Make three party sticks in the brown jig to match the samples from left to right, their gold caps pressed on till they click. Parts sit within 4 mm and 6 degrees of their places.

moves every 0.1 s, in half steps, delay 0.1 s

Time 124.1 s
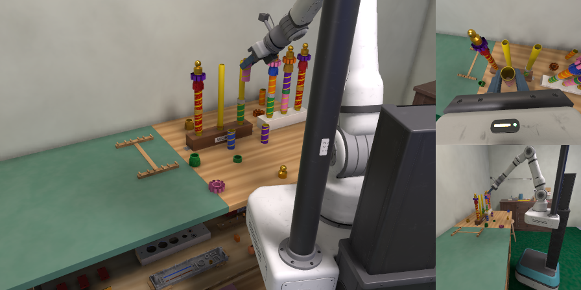C530 R524607574446570547568503573028e568517470

R463472525
R476500518
R490506510500500500500
hold
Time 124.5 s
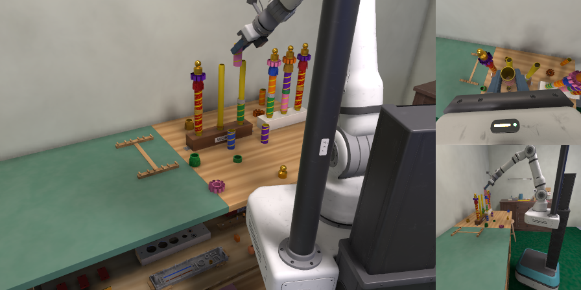C530 R517598579448571549569500573028e566517469

hold
hold
hold
R494504506
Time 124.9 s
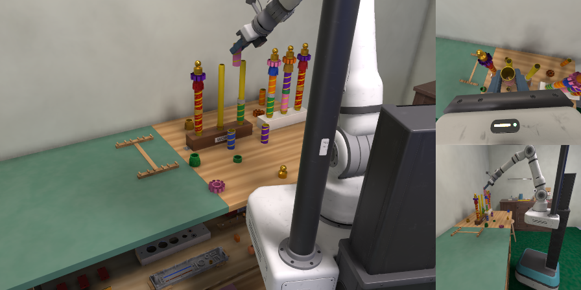C530 R517598579448571549569500573028e566517469

R487504513
R473506526
R461506538
R454508544
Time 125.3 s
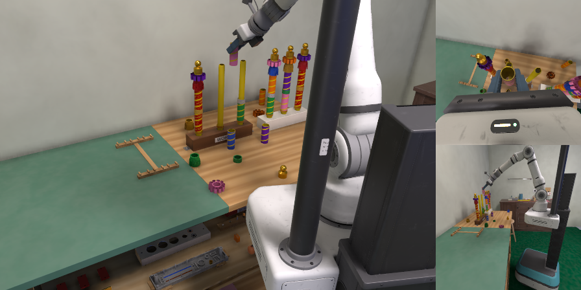C530 R513598583448571549569500573028e565518472

R455508543
R467506532
R480504519
R491506508
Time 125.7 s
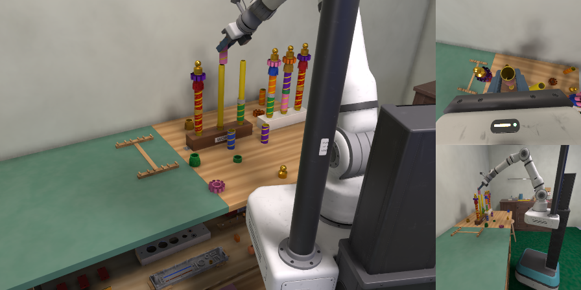C530 R505600591449571548569500573028e560522480

R497512503
R500518500
R501518499
R501512499
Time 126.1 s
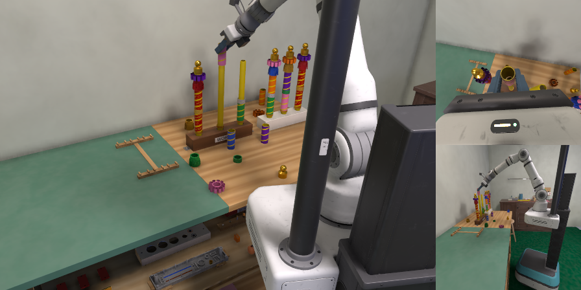C530 R504602591448571549569500573028e560523482

R500506500
hold
hold
R499524499
R500550497
